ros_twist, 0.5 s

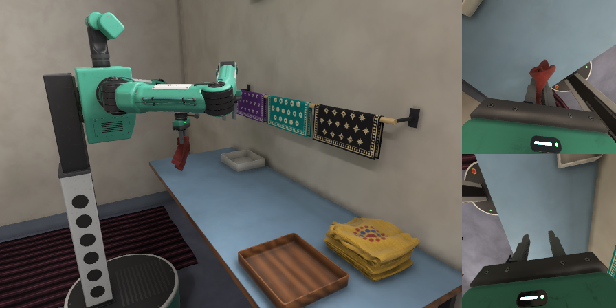R 545 -227 364, 1 1 -100, 100 1 1, 40. L 419 98 189, 0 -1 -100, -76 -65 1, 11. Base. Camera -67 -1464 637, 42 85 -31, 89 -45 -3

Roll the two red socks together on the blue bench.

right_twist: {linear: {x: 0.000, y: 0.000, z: 0.000}, angular: {x: 0.00, y: 0.00, z: 0.00}}
right_gripper: {position: 0.040}
left_twist: {linear: {x: 0.035, y: -0.004, z: 0.028}, angular: {x: -0.02, y: -0.03, z: 0.72}}
left_gripper: {position: 0.008}
cmd_vel: {linear: {x: 0.000, y: 0.000}, angular: {z: 0.000}}
